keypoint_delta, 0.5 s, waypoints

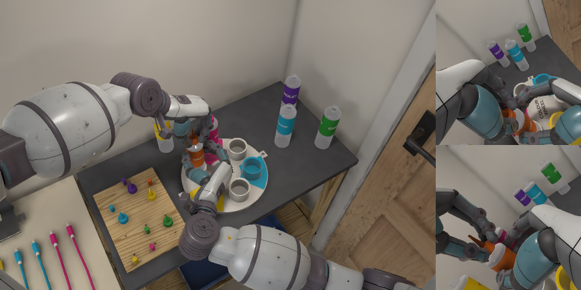R -66 822 572, -49 20 85, 86 1 50, 40, tips 22 27 153, 34 88 155, 9 87 155. L -74 766 581, 0 100 -1, -76 -1 -65, 16, tips 23 -40 153, 34 -73 154, 9 -78 155. Base. Camera 1757, -1 81 59, 100 1 0

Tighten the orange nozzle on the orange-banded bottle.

R501501500512500506486499492t498518496i499491498m500491497 L498502502507500525493500475t498480493i498507498m500510496 B500500500
